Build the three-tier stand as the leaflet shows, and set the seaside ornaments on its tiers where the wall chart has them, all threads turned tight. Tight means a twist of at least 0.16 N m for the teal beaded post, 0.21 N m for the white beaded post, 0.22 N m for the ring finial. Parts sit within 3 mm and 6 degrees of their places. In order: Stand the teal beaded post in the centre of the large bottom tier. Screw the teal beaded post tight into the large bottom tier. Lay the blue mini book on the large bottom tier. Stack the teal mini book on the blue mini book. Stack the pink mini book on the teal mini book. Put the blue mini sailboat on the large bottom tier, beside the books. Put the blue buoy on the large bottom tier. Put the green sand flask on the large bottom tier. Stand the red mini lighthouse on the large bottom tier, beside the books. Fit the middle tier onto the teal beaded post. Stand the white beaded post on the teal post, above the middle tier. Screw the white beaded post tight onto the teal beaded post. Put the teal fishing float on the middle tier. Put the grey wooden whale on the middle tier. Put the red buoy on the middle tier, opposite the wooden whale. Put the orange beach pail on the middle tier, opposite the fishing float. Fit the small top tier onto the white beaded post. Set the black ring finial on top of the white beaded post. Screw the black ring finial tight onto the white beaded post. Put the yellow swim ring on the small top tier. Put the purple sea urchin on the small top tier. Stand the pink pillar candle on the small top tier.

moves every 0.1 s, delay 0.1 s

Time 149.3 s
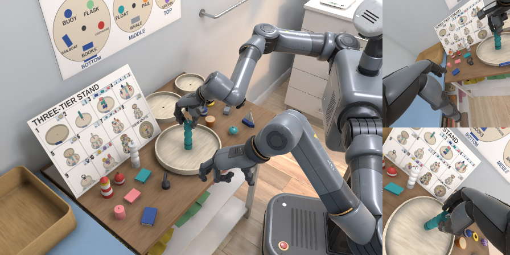C543 R496710481501600500404501528031t517522623i526569624m506571625r487541558e567662554 L522681397500600501598500478096t517513622i529394623m506393625r487460567e606693361

R502500500499441500500
R501500499499443500500r500500503e511505532
R500499500499447500500i500501500r500500505e507499518
R500498500499451500500r500500505
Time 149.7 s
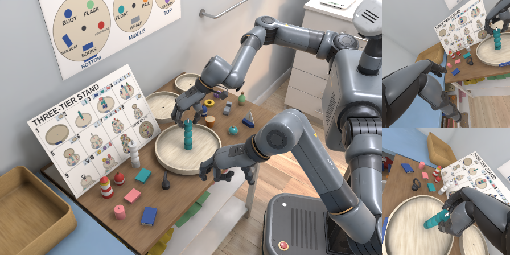C543 R496710481501600501411501455031t517522623i526570624m506571625r487541561e571664567 L522681397500600501598500478096t517513622i529394623m506393625r487460567e606693361

R500498500498454500500t500503501i500497501m500495500r500500505
R501499500498455500500t500504501
R500499500499455500500t500504500i500496500m500495500e491520478
R501500499499467499500t500505500i500499500m500499500
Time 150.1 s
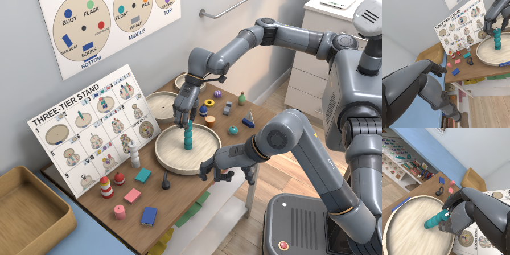C543 R496709481500600500460500408026t517525624i525569625m506568625r487540567e569670563 L522681397500600501598500479096t517513622i529394623m506393625r487460567e606693360

Rt500502500
R501499500500497500500t500506499i500496499m500497499r500500499
R501500500500501500500t501513497i499492498m500493498r500500497
R500500500500515500500t501519494i499489497m500490496
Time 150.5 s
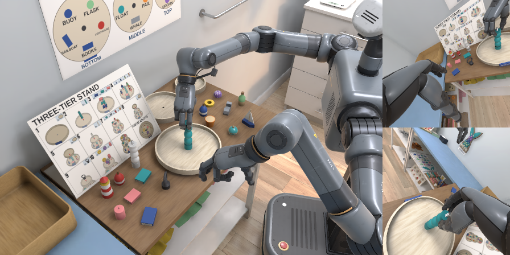C543 R497709481501600499480499402024t517527624i525567625m506567625r487540566e568671560 L523681397500600501598500479096t517513622i529394623m506393625r487460567e606693361

R499500500501533500500t501514496i499492498m500492497r500500497
R500500500501544500500t501513496i500494498m500494497r500500497 L501500500
R499500500500546501500t502514496i499493498m500493497r500500497
R499500500500546501500t502516495i499492498m500491497r500500497e502485503
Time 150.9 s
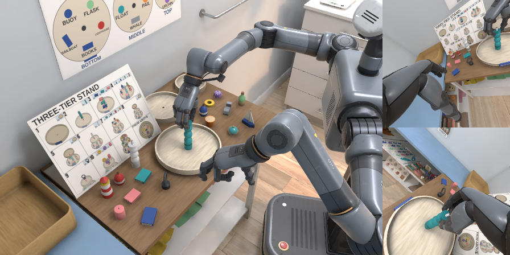C543 R497709481501600500429501429022t517527623i525566624m506566624r487541562e571667567 L523681397500600501598500479096t517513622i529394623m506393625r487460567e606693361

R499500501500549500500t502518495r500500497
R499500501500553500500
R499500501500556500500i499491498r500501497e490490469 L500500501
R498500502500558500500t501517495
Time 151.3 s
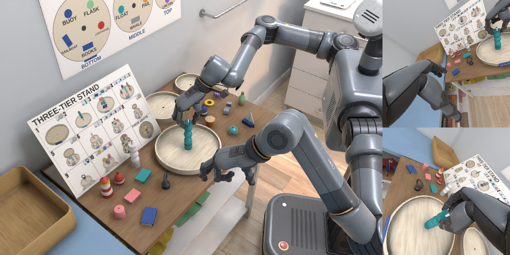C543 R496710480501600499400501499022t517527623i525566625m506566624r487541558e569662560 L523681397500600501598500479096t517513622i529394623m506393625r487460567e606693361

R498500502501559500500
R499500502501559500500r500501499e492499444
R500500502501546500500t501510498i500496499m500496499 L499500501
R500500502501522500500t500501500i500501500m500501500r500500501
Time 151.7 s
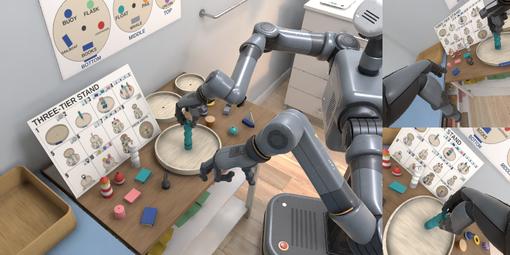C543 R496710481501600499431501572022t517526624i525565625m506565624r486542557e565662539 L522681396500600501598500479096t517513622i529394623m506393625r487460567e606693360

Rt501500500i500502500r500499501
Rt501499500i500502500m500502500
R500500501500487500500t500499500i500503500m500503500
R500500499500463500500t499499499i500503500m500503500 L500500499
